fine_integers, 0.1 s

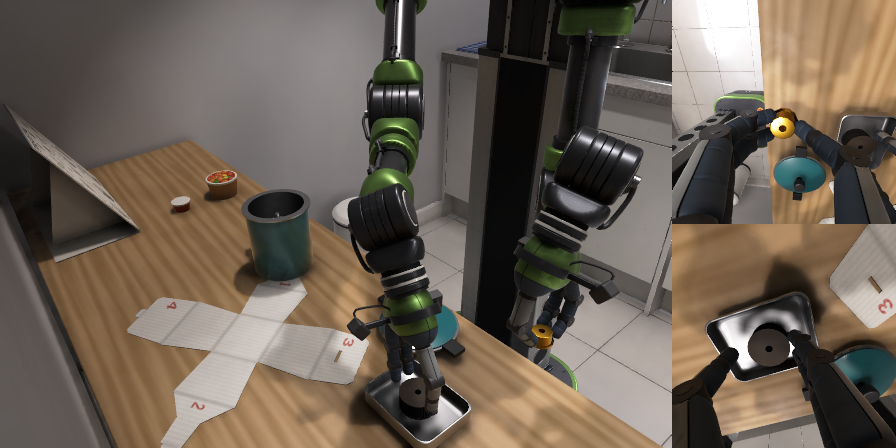R 546 293 875, -1 -4 -100, -20 -98 4, 58, tips 0 -60 145, 12 13 156, -12 17 157. L 400 398 942, -10 1 -100, 99 -8 -10, 19, tips 0 19 145, 12 -17 146, -12 -17 146. Base. Camera 908 677 1440, -48 -71 -51, -80 59 -7
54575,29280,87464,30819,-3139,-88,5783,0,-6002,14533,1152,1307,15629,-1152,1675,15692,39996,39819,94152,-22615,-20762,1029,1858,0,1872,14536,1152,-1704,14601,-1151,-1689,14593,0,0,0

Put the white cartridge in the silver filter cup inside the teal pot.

53830,26686,91359,30813,-3820,-67,5801,0,-5933,14551,1151,1327,15629,-1152,1696,15692,39983,39803,94179,-22611,-20761,1020,328,0,822,14205,1152,-751,14298,-1152,-930,14331,6,-2,0
